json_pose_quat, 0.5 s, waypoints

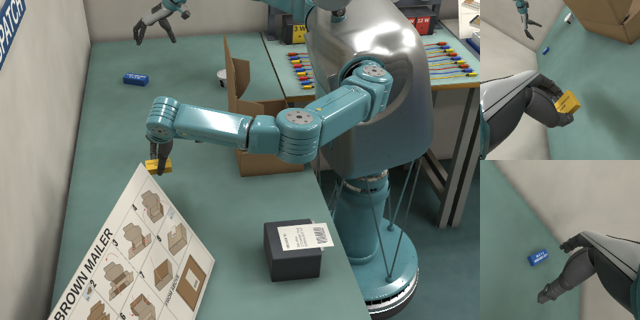R 628 -409 924, 1 -22 -98, 100 -5 2, 96, tips 15 -12 123, 21 104 125, 4 106 126. L 634 257 903, 17 1 -98, -8 100 0, 36, tips 15 -21 125, 21 -71 126, 4 -71 125. Base. Camera 582 1418 1753, -10 -80 -59, -99 13 -1
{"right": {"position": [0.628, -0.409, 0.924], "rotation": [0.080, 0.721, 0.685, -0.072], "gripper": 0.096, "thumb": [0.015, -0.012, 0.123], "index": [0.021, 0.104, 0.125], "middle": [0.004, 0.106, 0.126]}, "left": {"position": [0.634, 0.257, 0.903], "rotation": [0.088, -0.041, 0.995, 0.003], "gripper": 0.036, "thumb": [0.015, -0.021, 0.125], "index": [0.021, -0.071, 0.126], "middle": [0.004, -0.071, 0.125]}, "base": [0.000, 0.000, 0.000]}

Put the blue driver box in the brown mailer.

{"right": {"position": [0.712, -0.429, 0.851], "rotation": [0.045, 0.845, 0.527, -0.075], "thumb": [0.015, -0.012, 0.124], "index": [0.021, 0.106, 0.125], "middle": [0.004, 0.107, 0.126]}, "left": {"rotation": [0.087, -0.041, 0.995, 0.002], "gripper": 0.021, "thumb": [0.016, -0.034, 0.123], "index": [0.021, -0.063, 0.124], "middle": [0.004, -0.067, 0.124]}}
